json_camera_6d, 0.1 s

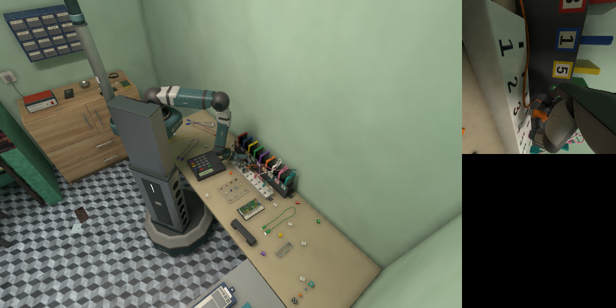R 115 101 1556, 50 86 7, 80 -49 35, 3, tips 15 34 106, 18 59 108, 7 45 63. Base. Camera 1249, 1 -69 -73
{"arm": {"position": [0.115, 0.101, 1.556], "rotation": [-0.338, 0.117, 0.934, 0.797, -0.493, 0.350], "gripper": 0.003, "thumb": [0.015, 0.034, 0.106], "index": [0.018, 0.059, 0.108], "middle": [0.007, 0.045, 0.063]}, "base": [0.000, 0.000, 0.000]}

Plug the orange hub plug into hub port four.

{"arm": {"position": [0.116, 0.103, 1.557], "rotation": [-0.334, 0.130, 0.934, 0.792, -0.498, 0.353], "gripper": 0.000, "thumb": [0.016, 0.041, 0.103], "index": [0.020, 0.051, 0.103], "middle": [0.007, 0.045, 0.062]}, "base": [0.000, 0.000, 0.000]}
